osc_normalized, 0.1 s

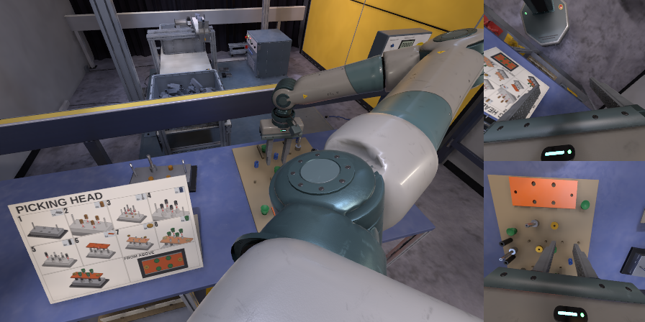R 248 -640 155, 0 0 -100, 82 57 0, 44. L 498 155 366, 0 0 -100, 0 100 0, 128. Base. Head -62 45. Camera 91 -74 719, 33 -63 -70, -89 -46 0

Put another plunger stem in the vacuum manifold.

[-0.134, -0.051, -0.011, 0.001, 0.000, -0.019, 0.31, 0.000, 0.000, 0.000, 0.000, 0.000, 0.000, -1.00, 0.000, 0.000, 0.000, 0.000, 0.000]
